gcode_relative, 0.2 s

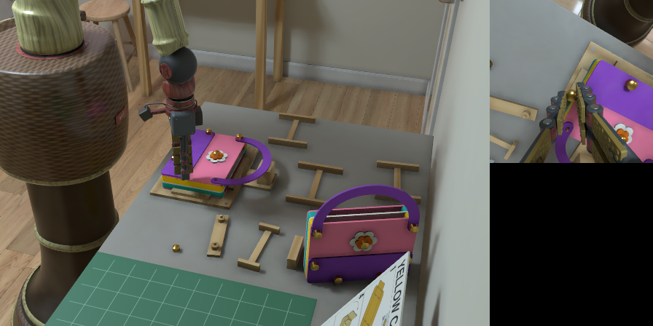R 443 -162 94, -1 0 -100, -50 87 0, 15. Base. Camera 926 -1307 973, -23 79 -57, 96 28 0

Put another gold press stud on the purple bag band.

G91 G1 X-9.8 Y20.7 Z4.6 A0.0 B0.0 C0.0 S0.0
